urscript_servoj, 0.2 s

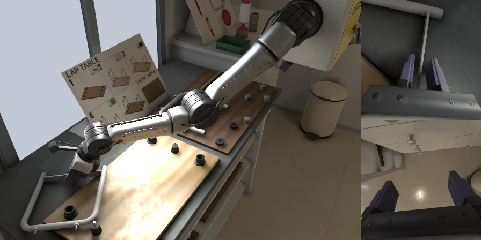R joints -56 41 14 137 -152 55 15, 201 -378 4, 42 6 -91, 14 -99 0, 94. L joints 30 38 46 44 11 -58 158, 449 823 24, 42 38 -82, 63 -78 -3, 25. Torso joints 327. Base. Camera -226 1188 760, 46 -65 -60, -81 -58 1
servoj([-0.9728, 0.7120, 0.2454, 2.3893, -2.6510, 0.9676, 0.2643]) # right
rq_move(0) # right
servoj([0.5234, 0.6671, 0.8091, 0.7628, 0.1890, -1.0045, 2.7625]) # left
rq_move(187) # left
set_torso([0.327])
set_base([0.000, 0.000, 0.0000])

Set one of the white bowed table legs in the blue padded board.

servoj([-0.9725, 0.7115, 0.2449, 2.3896, -2.6526, 0.9685, 0.2645]) # right
rq_move(254) # left
set_base([0.000, 0.000, 0.0001])
